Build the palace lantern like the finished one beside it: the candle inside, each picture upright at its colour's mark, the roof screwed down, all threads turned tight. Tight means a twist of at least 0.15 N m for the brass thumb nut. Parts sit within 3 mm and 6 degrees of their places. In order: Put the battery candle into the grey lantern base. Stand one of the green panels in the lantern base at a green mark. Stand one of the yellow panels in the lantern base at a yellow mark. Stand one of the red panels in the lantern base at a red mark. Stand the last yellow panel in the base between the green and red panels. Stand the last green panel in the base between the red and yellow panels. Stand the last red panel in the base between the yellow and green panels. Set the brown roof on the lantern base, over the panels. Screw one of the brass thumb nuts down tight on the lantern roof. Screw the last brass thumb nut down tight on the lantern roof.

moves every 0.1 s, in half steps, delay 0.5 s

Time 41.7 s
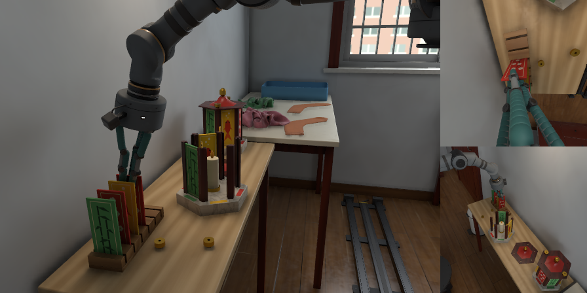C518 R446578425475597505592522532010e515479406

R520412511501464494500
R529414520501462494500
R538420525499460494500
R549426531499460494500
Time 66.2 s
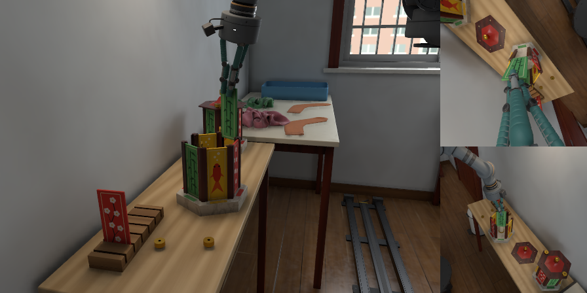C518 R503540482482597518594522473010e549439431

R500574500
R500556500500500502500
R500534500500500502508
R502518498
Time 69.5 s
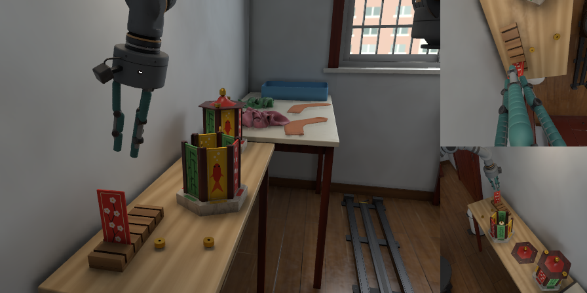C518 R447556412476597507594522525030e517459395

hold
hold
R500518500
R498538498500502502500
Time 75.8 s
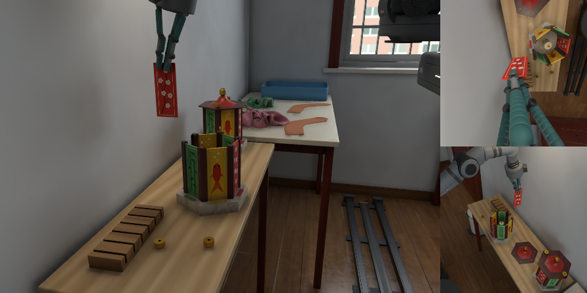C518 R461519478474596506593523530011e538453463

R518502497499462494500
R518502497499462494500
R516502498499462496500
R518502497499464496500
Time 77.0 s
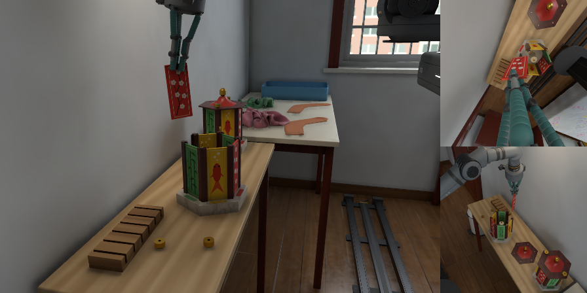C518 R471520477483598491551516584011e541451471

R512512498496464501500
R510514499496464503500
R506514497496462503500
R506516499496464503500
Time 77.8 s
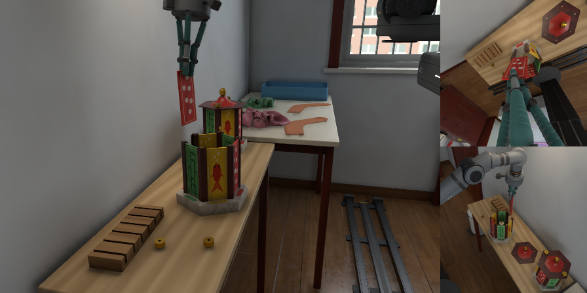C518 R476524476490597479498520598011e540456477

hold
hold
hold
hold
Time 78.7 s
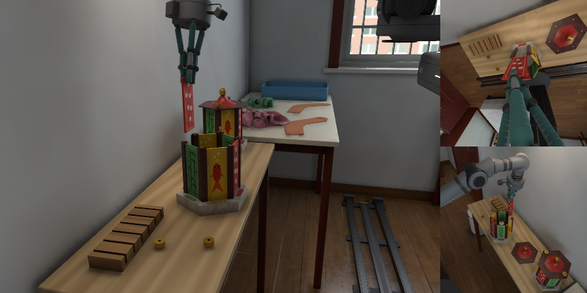C518 R477528476492597475478523595011e539459479

R500512500
R498510500
R498510500
R500510500
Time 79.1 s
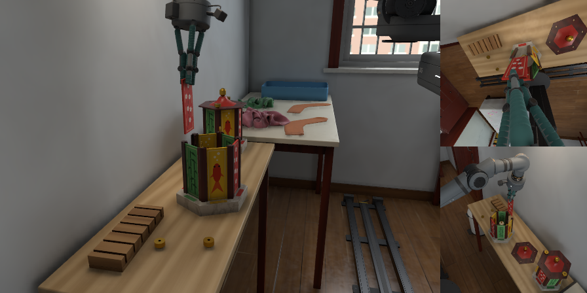C518 R477530476493597475477523595011e539460479

R500512500
R500510502
hold
R500502500
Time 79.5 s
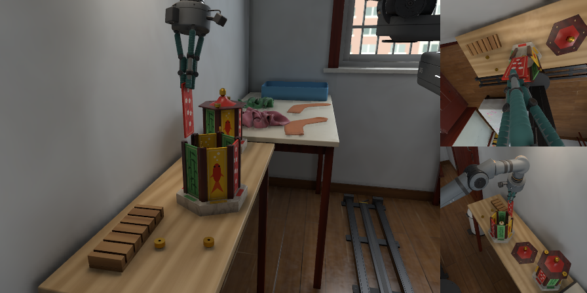C518 R476532476493597475476523594011e538461479

R500500500
hold
R500504500
R500524500
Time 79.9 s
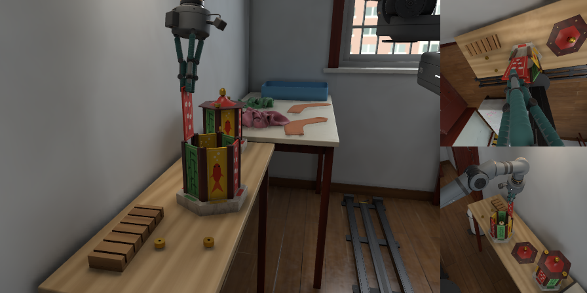C518 R476535476493597475476523594011e539461479

R500546500
R498566502
R498578502500498500500
R500582500
R500582500
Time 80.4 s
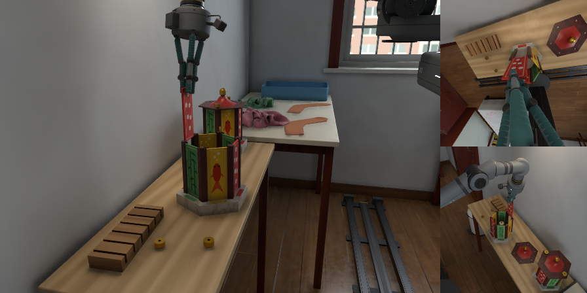C518 R476537476493597475476523594011e539462479

R500580500
R498574500
R498556500
R498536500500500502508
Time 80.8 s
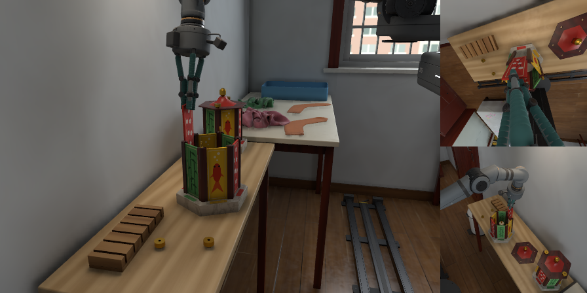C518 R476551476493597475476523594011e537468480

R498518500
R498506500
hold
hold
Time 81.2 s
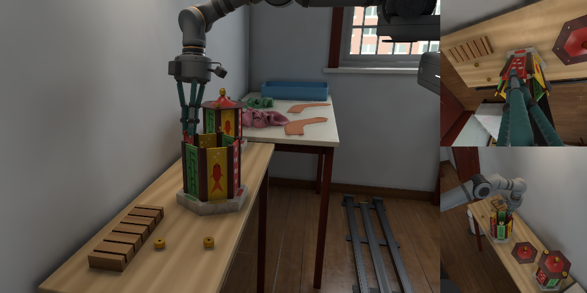C518 R477567476493597475476523594010e535477481

hold
hold
hold
R500476500
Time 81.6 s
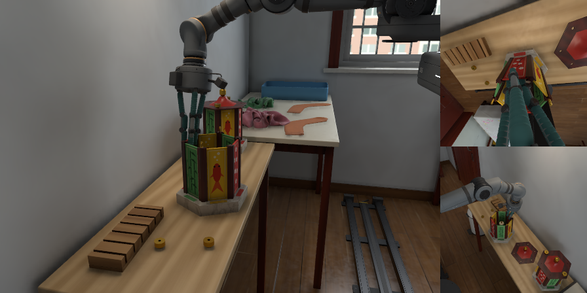C518 R476571476492597475476523594019e535478481

R500450502500502498500
R504446514500514498500
R508458525500528498500
R510478539500534498500
R511496549500536498500
R514508553500536498500
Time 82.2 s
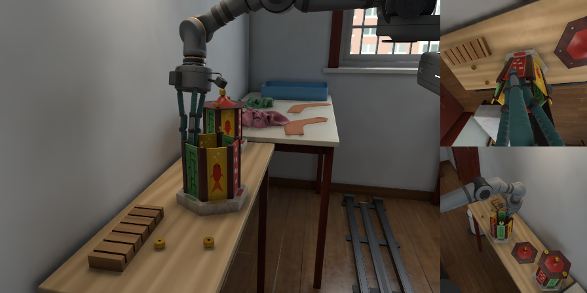C518 R476567476492597475476523594019e536475481

R514512553498536500500
R512514553498536500500
R512514553498536500500
R513514551498536500500
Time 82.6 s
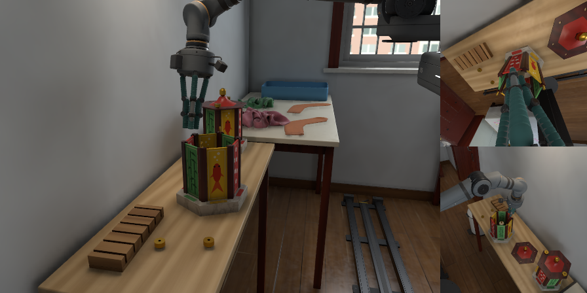C518 R478560483489597477496523597019e539466485

R514514553498534500527
R514514553496534501500
R512514553496536501500
R512514553496536501500
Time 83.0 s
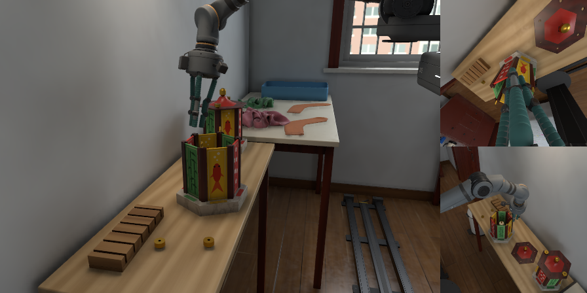C518 R481563495483596480526524594019e542464491

R513514551494536501500
R514516553494534501500
R512516553494534501500
R511518551494534503500
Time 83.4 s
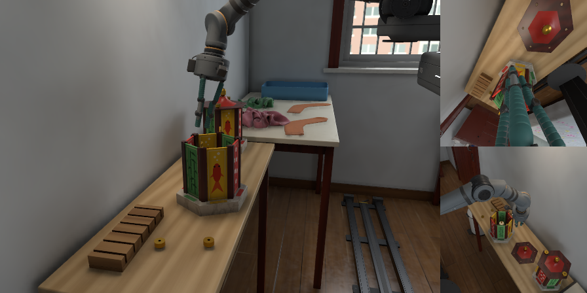C518 R484566507477596483550527583034e545464497

R511524547494534503500
R510530543494536503500
R508534539494536503500
R509542533492534503500
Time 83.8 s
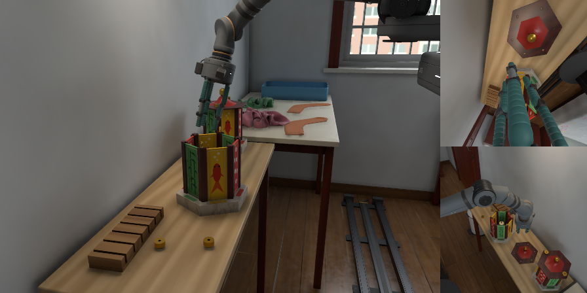C518 R486569517473595485567530568046e548466504

R503546524492532503500
R502544514494524503500
R499536504496516503500
R500520500
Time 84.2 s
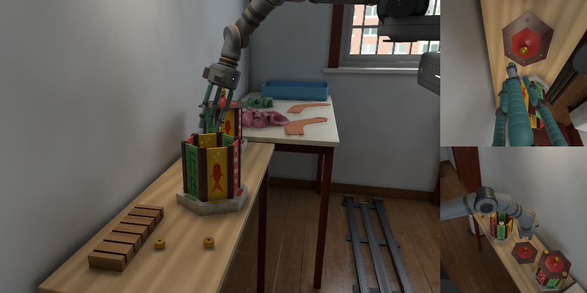C518 R488575527468594488582534546046e550471509

R500506500
hold
hold
R500520498
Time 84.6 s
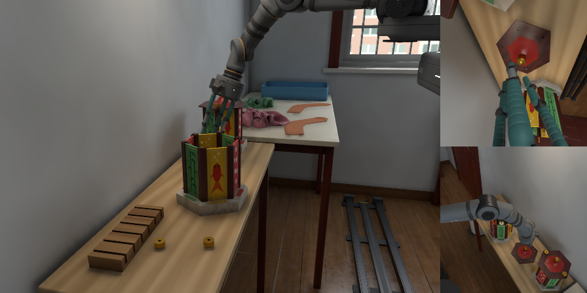C518 R489584532464593490589537526046e551478512

R499540496
R499546496
R498542500500502500500
R500536500
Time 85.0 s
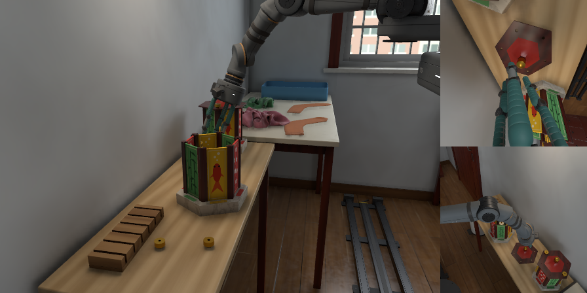C518 R489586532463593490589538524046e551478512

R500528500500500500474
R500516502
R500508500
hold
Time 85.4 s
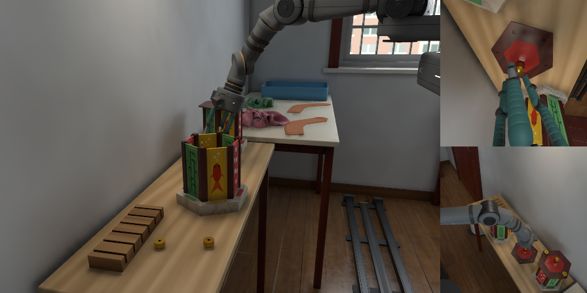C518 R489595531464593490590537524046e550486512

hold
hold
hold
hold
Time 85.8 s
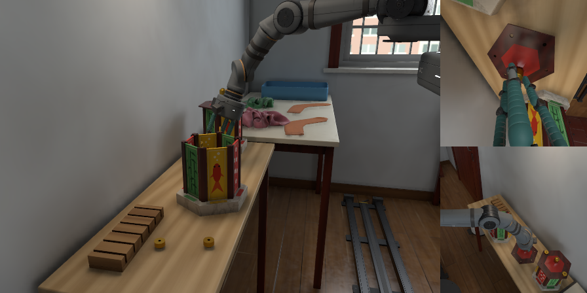C518 R489599531464593490590537524035e551491512

hold
hold
hold
hold
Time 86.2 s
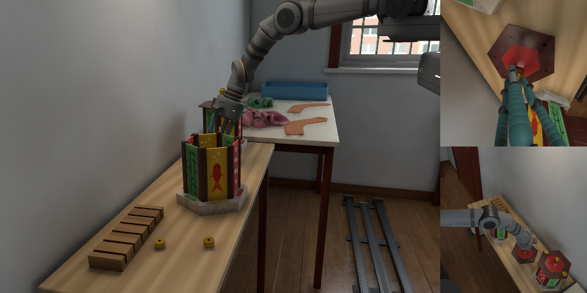C518 R489599531464593490590537524031e550491512

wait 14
R500468500
R500434500500502500500
R502406498500504500500
R503394493500504500500
R500386488500504498500
R499388482500504498500
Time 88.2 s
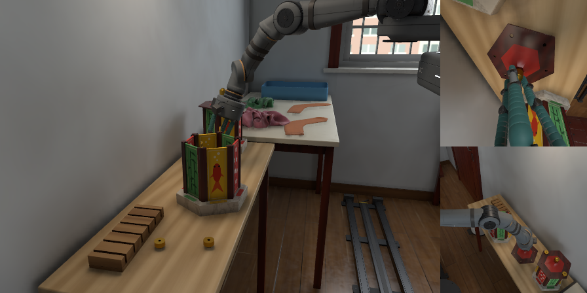C518 R489597531464593490590538524030e550488512

R499390476500504498500
R499392468498504498500
R497400454498506500500
R497410438500506500500
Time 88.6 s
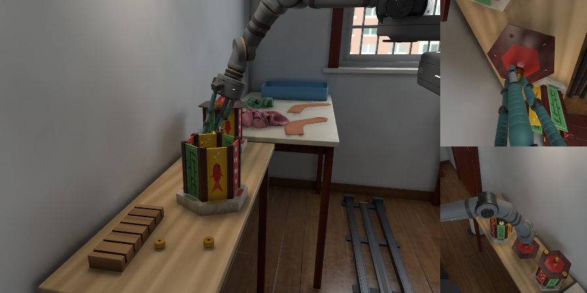C518 R489575530463593492590538521030e551467509

R496434416500504498500e513436437
R496460400500504498500
R495478392498504500500
R495488392498504500500
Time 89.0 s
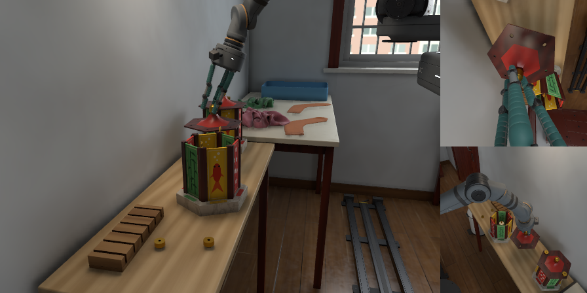C518 R489550521463593493591538516030e555449500

R497494409500504498500
R498496432
R498498460
R499498482498500500500
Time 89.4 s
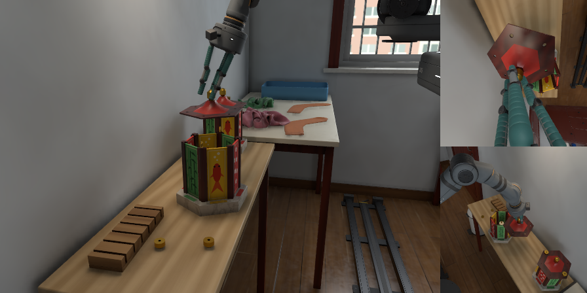C518 R488542503463593494592538514030e557437486

R501498494
hold
hold
hold
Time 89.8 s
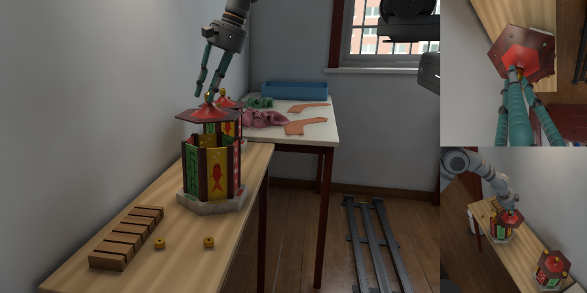C518 R487541487463593495592537512030e556434475

hold
hold
hold
hold
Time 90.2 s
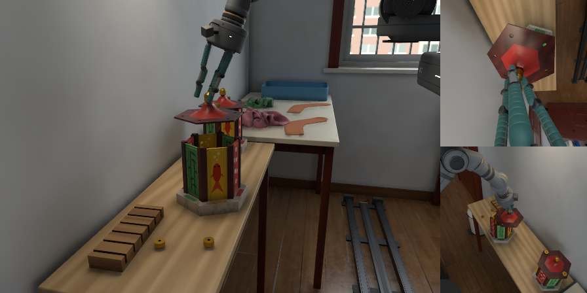C518 R487541486463593495592537511030e556434475

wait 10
R503504479
R506510457
R507514438502500500500
R509518432
R507522451
R504526473
R501516492
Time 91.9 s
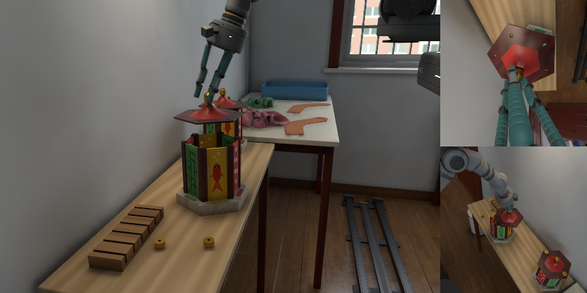C518 R488542484463593494592537511030e556433472

R502506500
hold
hold
hold
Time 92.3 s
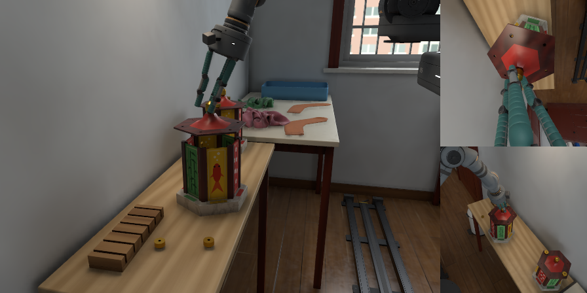C518 R489547471463593496592537512030e554434466

hold
R500498500
hold
hold
